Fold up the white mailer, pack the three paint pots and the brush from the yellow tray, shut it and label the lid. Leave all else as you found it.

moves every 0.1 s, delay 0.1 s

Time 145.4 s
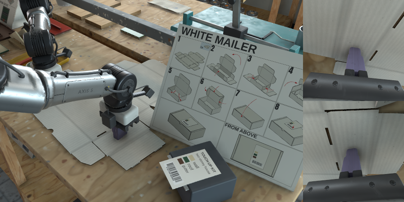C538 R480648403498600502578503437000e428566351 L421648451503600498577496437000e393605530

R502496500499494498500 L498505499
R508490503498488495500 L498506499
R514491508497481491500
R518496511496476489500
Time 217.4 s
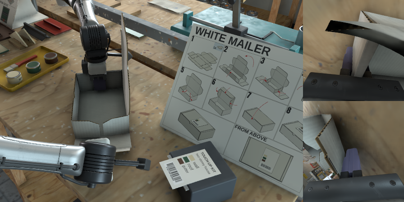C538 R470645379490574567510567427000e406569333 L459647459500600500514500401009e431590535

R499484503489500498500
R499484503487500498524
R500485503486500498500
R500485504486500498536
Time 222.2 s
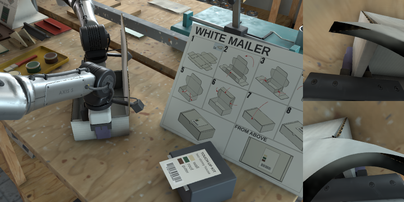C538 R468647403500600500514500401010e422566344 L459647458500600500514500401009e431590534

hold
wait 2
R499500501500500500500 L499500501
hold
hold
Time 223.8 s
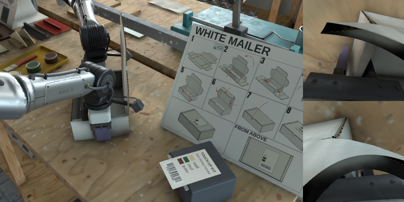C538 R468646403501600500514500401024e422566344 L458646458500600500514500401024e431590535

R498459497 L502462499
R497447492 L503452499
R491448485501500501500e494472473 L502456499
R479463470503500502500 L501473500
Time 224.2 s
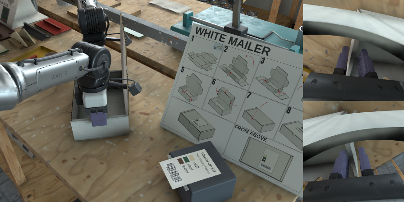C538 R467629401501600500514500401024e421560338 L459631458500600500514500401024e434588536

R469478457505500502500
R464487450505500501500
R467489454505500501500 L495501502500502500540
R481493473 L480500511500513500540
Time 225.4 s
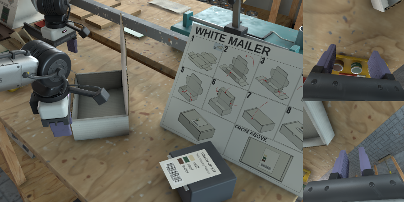C538 R451618379499600509514509401024e400546317 L426626477500600500439500421070e429581557

L455500524500530500500e493490520
L456500524500530500500
L456500524500530500500
L455500525501530501500
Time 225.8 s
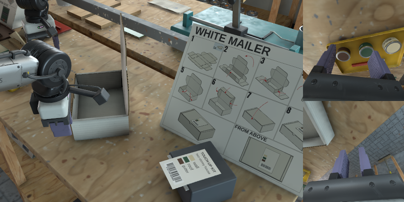C538 R451618379499600509514509401024e400546317 L407626487501600500410500455070e426577566

R500501500 L459500522501528501500
L476500513500517500500
hold
hold
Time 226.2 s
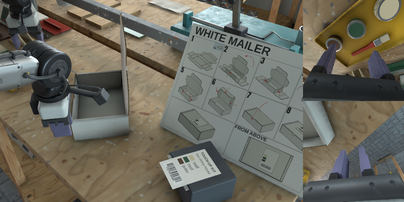C538 R451619379499600508514509401024e400546317 L394626494500600500401500486070e421576571

hold
hold
L500503499
L500514490
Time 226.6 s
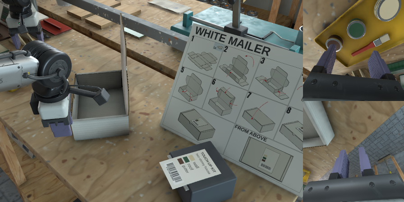C538 R451619379499600508514509401024e400546317 L394626494500600500401500486070e421576571

L501527482
L501531481e503515479
L501528487
L500524495
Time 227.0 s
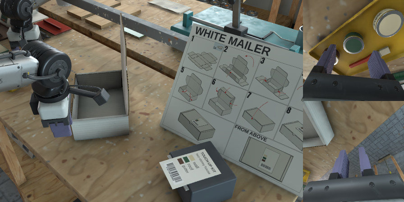C538 R451619379499600508514508401024e400546317 L394637488500600500401500485070e421581565

L499521499
L499513500
hold
hold
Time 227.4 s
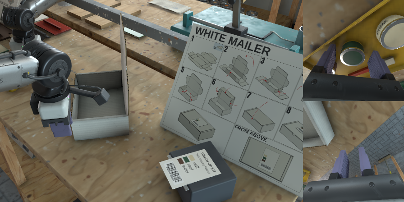C538 R451619379499600508514509401024e400546317 L394644487500600500401500485070e420583563

L500500500500500500473
hold
hold
hold
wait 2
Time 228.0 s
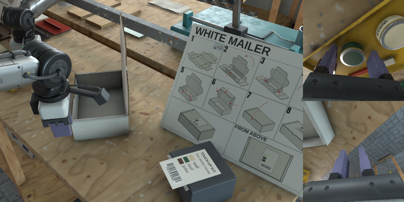C538 R451619379499600508514509401024e400546317 L394644487500600500401500485060e420583563

hold
hold
hold
L500500500500500500495
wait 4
L500480500
L502461499
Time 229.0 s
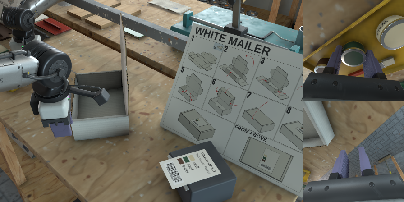C538 R451619379499600508514509401024e400546317 L394644487500600500401500485046e420583563

L510452492
L521456482e524498481
L533471468
L543488459
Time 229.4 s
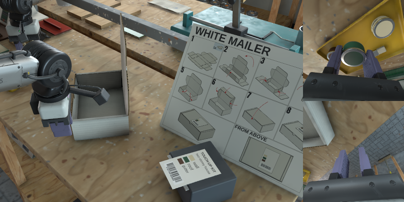C538 R451619379499600508514509401024e400546317 L399625482500600500401500486046e429581557

L547498455
L548499455
L548499456
L548499456
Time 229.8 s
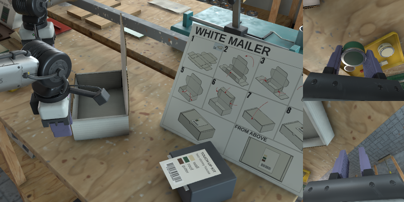C538 R451619379499600508514508401024e400546317 L416624466500600500401500486046e437582544

L547499455
L547498455e522490460
L547499456
L548499456
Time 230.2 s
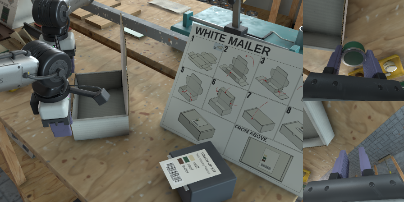C538 R451619379499600508514508401024e400546317 L436624447500600500401500485046e447579528

L547499456
L547499456
L547499456
L544499459
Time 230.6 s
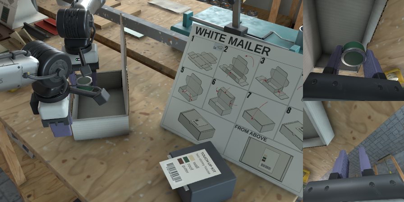C538 R451619379499600508514508401024e400546317 L456623428500600500401500485046e452574510

L528499474
L511500491
hold
hold
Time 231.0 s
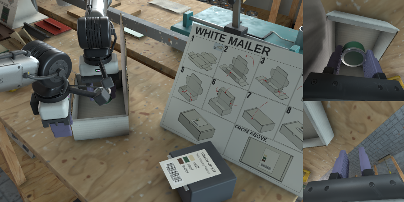C538 R451619379499600508514508401024e400546317 L468623416500600500401500485046e454570497

hold
hold
L499519501
L499538501500501500500
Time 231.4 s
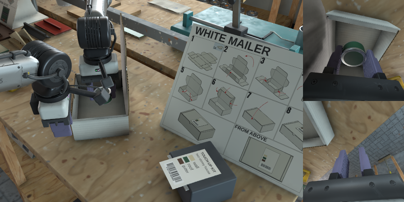C538 R451619379499600508514509401024e400546317 L468623417500600500401500485046e454570497

L499543501
L499536500
L500528500500500500500
L500521500500500500513
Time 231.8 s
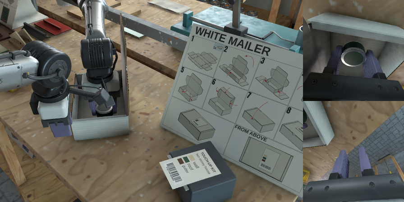C538 R451619379499600508514508401024e400546317 L468638417500600500401500486046e449575495

L500511500
hold
hold
hold
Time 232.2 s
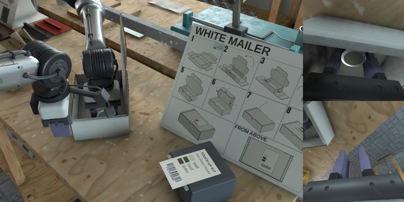C538 R451619379499600508514509401024e400546317 L468644417500600500401500486046e447577493

hold
hold
hold
L500474500e511490506
L497450502500500500511
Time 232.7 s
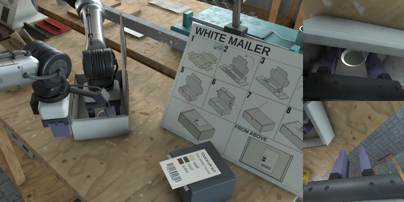C538 R451619379499600508514509401024e400546317 L468644417500600500401500486059e447577493

L485447511
L469464523
L454483532
L449495537
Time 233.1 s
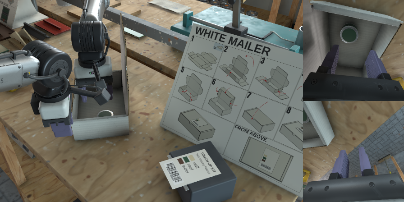C538 R451619379499600508514509401024e400546317 L459625423501600500401501486059e452574507

L446501538
L446502538e487512535
L445503538
L446502538
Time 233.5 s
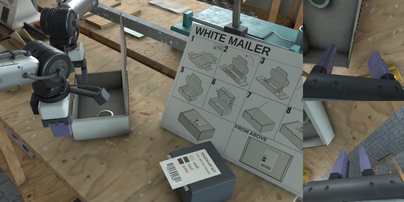C538 R451619379499600509514509401024e400546317 L437625439501600499401501486070e446580522

L446502538
L446502538
L446502538
L446502538
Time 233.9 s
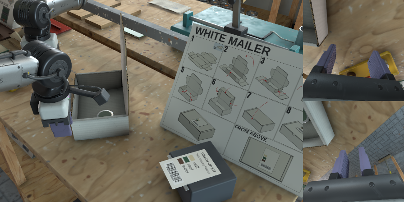C538 R451619379499600509514509401024e400546317 L418625453501600500401500486070e440584531

L446502537
L447502537e474508525
L447502537e473507524
L451501535e473506523
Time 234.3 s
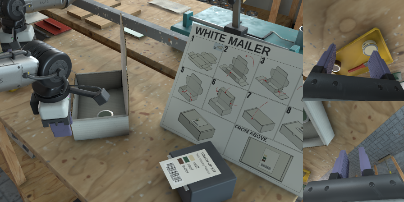C538 R451619379499600509514509401024e400546317 L395626469500600500401500486070e429589543

L468500522
L489500508
hold
hold
